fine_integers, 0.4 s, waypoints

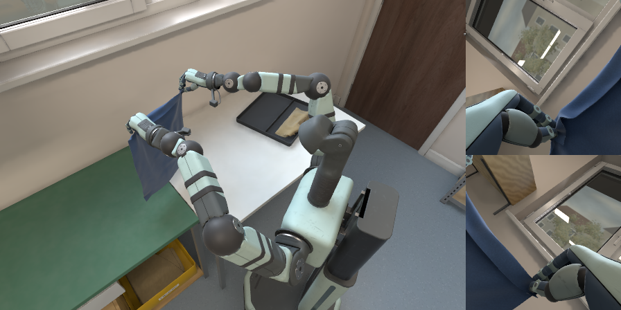R 638 -121 1258, 69 13 -71, 70 13 70, 0, tips 12 31 105, 14 42 105, 2 39 105, -10 38 103. L 641 117 1258, 69 -12 -71, -70 12 -70, 0, tips 11 -31 105, 18 -38 104, 5 -41 107, -11 -38 102. Base. Camera 59 540 1875, 32 -57 -76, -88 -48 -1
63758,-12125,125763,16188,19457,7944,0,1188,3149,10495,1446,4208,10518,237,3868,10477,-1045,3844,10256,64085,11718,125821,-16269,19351,-7897,0,1065,-3066,10496,1771,-3760,10383,475,-4137,10660,-1087,-3843,10244,0,0,0

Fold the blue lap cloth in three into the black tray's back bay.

63743,-12106,125746,16171,19468,7934,0,1495,5169,9648,1655,2901,9949,350,3531,10286,-1045,3838,10256,63874,11760,125837,-16283,19339,-7893,0,1475,-5112,9695,1587,-2928,10022,431,-3310,10223,-1091,-3855,10250,13,2,5
